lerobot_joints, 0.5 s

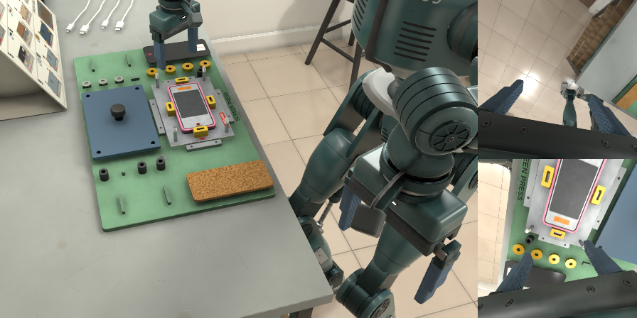R joints 91 94 -101 123 -96 81 107, 317 -409 96, 0 1 -100, 98 21 1, 86. L joints 124 53 -109 83 -72 101 -152, 488 343 319, 0 0 -100, 0 -100 0, 110. Torso joints 382. Base. Camera 864 553 842, -44 -57 -70, -81 58 3
{"right_j1.pos": 90.5, "right_j2.pos": 93.7, "right_j3.pos": -101.3, "right_j4.pos": 122.7, "right_j5.pos": -95.5, "right_j6.pos": 80.5, "right_j7.pos": 107.0, "right_grip.pos": 79, "left_j1.pos": 123.5, "left_j2.pos": 53.1, "left_j3.pos": -108.6, "left_j4.pos": 82.8, "left_j5.pos": -71.6, "left_j6.pos": 101.1, "left_j7.pos": -151.7, "left_grip.pos": 100, "t1.pos": 381.9, "forward.pos": 0.0, "left.pos": 0.0, "turn_left.pos": 0.0}

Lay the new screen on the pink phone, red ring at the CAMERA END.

{"right_j1.pos": 93.3, "right_j2.pos": 103.7, "right_j3.pos": -103.1, "right_j4.pos": 113.4, "right_j5.pos": -94.7, "right_j6.pos": 81.0, "right_j7.pos": 50.1, "right_grip.pos": 79, "left_j1.pos": 123.6, "left_j2.pos": 53.0, "left_j3.pos": -108.5, "left_j4.pos": 82.6, "left_j5.pos": -71.5, "left_j6.pos": 101.3, "left_j7.pos": -151.8, "left_grip.pos": 100, "t1.pos": 380.5, "forward.pos": 0.0, "left.pos": 0.0, "turn_left.pos": 0.0}
